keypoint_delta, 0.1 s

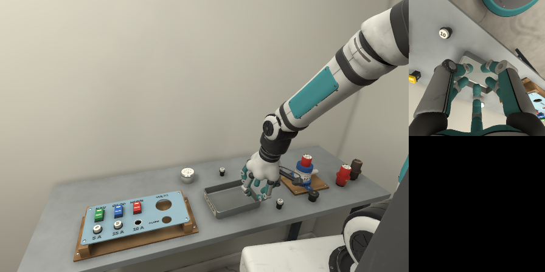R 176 484 576, -9 98 19, -99 -10 2, 36, tips 0 -26 146, 25 -8 147, 16 21 146, -15 21 147, -25 -8 146. Base. Camera 590, 1 46 89, 100 -2 0

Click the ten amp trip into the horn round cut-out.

R552517520517499490508505493t500500500i500500500m500499500r500500500l501500500
